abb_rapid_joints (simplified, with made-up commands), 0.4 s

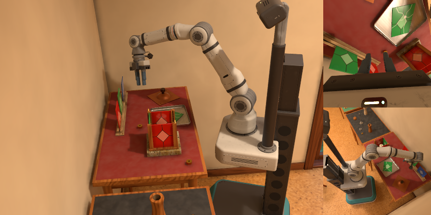R joints 8 28 79 20 85 -83, 609 -2 179, -15 36 -92, -92 28 26, 30. Torso joints 417. Base. Camera -48 1533 997, 29 -81 -51, -95 -30 -6
MoveAbsJ [8.1,28.3,79.4,19.9,84.6,-82.7], v10, fine, tool0;
g_MoveTo 30.4;
Set_torso [416.6];
Set_base [0.0,0.0,0.0];

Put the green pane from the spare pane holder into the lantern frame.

MoveAbsJ [-1.5,39.1,58.7,2.8,83.8,-102.3], v300, fine, tool0;
